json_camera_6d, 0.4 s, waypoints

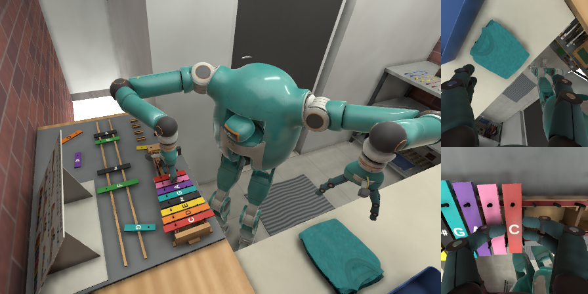R -197 112 1012, -8 77 64, -42 -60 68, 25, tips 0 -22 130, 12 20 131, -12 20 131. L 356 155 733, -8 76 65, -89 -35 30, 126, tips 0 75 145, 12 -74 147, -12 -74 147. Base. Camera 1646, 8 -76 -65
{"right": {"position": [-0.197, 0.112, 1.012], "rotation": [-0.903, 0.215, -0.371, -0.422, -0.603, 0.677], "gripper": 0.025, "thumb": [0.000, -0.022, 0.130], "index": [0.012, 0.020, 0.131], "middle": [-0.012, 0.020, 0.131]}, "left": {"position": [0.356, 0.155, 0.733], "rotation": [-0.457, 0.552, -0.697, -0.886, -0.349, 0.304], "gripper": 0.126, "thumb": [0.000, 0.075, 0.145], "index": [0.012, -0.074, 0.147], "middle": [-0.012, -0.074, 0.147]}, "base": [0.000, 0.000, 0.000]}

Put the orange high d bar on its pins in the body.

{"right": {"position": [-0.197, 0.106, 1.007], "rotation": [-0.903, 0.215, -0.371, -0.422, -0.603, 0.677], "gripper": 0.027, "thumb": [0.000, -0.023, 0.130], "index": [0.012, 0.021, 0.131], "middle": [-0.012, 0.021, 0.131]}, "left": {"position": [0.356, 0.155, 0.733], "rotation": [-0.457, 0.554, -0.696, -0.886, -0.349, 0.305], "gripper": 0.126, "thumb": [0.000, 0.075, 0.145], "index": [0.012, -0.074, 0.147], "middle": [-0.012, -0.074, 0.147]}, "base": [0.000, 0.000, 0.000]}
